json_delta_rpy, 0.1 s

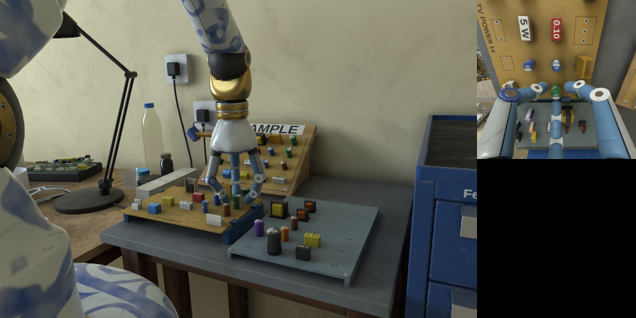R 548 87 42, 1 0 -100, 87 -49 1, 31, tips 0 -23 146, 21 12 147, -21 12 147. Base. Camera -13 -245 277, 84 49 -24, 49 -87 -5

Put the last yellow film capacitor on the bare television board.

{"arm": {"position": {"x": 0.0, "y": -0.4, "z": 2.4}}}
